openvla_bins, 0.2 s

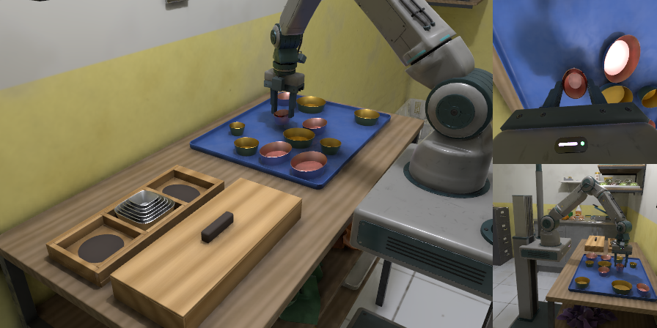R 110 -159 1302, 0 88 48, 83 27 -49, 48. Base. Camera 540, 0 -88 -48

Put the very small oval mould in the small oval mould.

130 111 131 128 128 128 97 128 128 128
